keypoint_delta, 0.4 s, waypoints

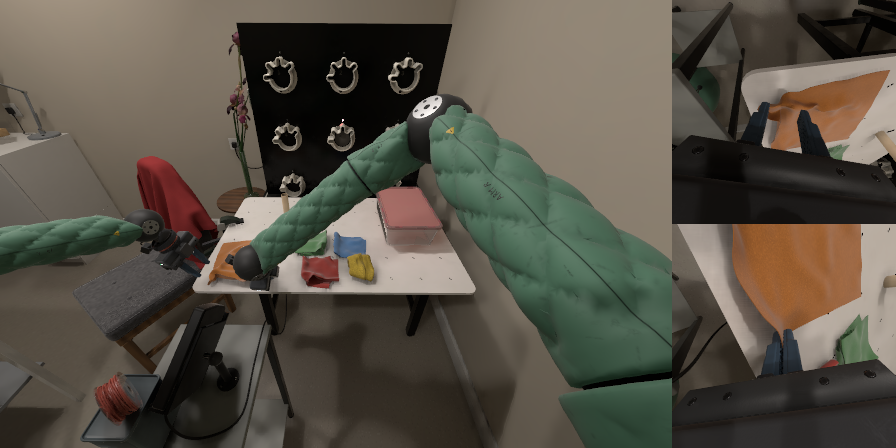R -215 612 539, -4 84 54, 4 -54 84, 2. L -434 583 547, 35 92 15, 25 -24 94, 38. Base. Head 2 36. Camera 637, 0 60 80, 100 -1 0

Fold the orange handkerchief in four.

R500501500500497505500501497 L514470508470517486480503481 E500500
